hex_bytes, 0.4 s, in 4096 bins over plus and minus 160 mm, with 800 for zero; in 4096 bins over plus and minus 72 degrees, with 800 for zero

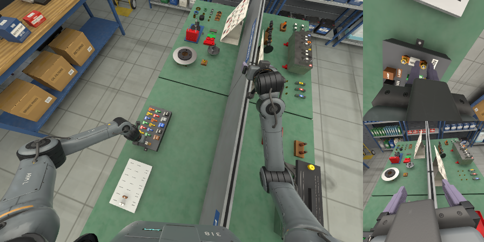R 343 462 450, 23 49 84, 97 -9 -22, 94. L -278 893 195, 0 100 0, -98 0 21, 22. Base. Camera 973, 0 93 36, 100 0 0

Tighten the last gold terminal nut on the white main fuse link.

8008008008008008000007FA8038097FE7FB290C43800800800
